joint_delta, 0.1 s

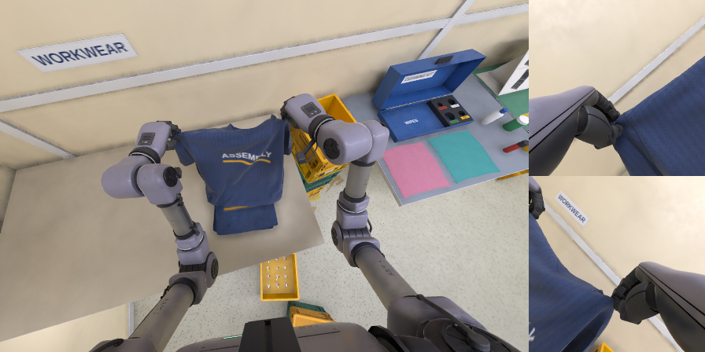R joints 25 7 122 -156 81 166, 558 -115 401, 49 10 -87, 78 39 48, 0, tips 12 52 119, 21 57 126, 5 56 125, -11 51 122, -29 52 109. L joints 17 -5 128 2 -79 -8, 559 235 356, 49 -4 -87, -87 10 -49, 0, tips 15 -48 121, 22 -60 126, 5 -58 125, -11 -53 122, -29 -54 109. Torso joints 627. Base. Camera 216 -6 834, 36 -4 -93, -11 -99 0

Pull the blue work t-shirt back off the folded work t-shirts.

R518502517496505503500t508528481i498475488m500489494r500500500l500500500 L509496518498502495500t506468478i498525489m500512495r500500500l500500500 B500500500
